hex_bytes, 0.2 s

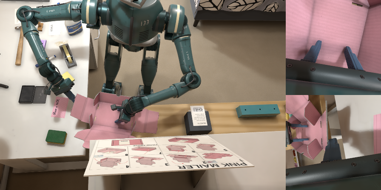R -273 1115 496, 57 69 -45, -79 60 -8, 0. L -38 1155 429, -43 90 6, 15 0 99, 60. Base. Camera 1223, 7 90 44, 100 -8 0

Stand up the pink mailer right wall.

90F75281B7D792BA00FFB800800800800800800744800800800
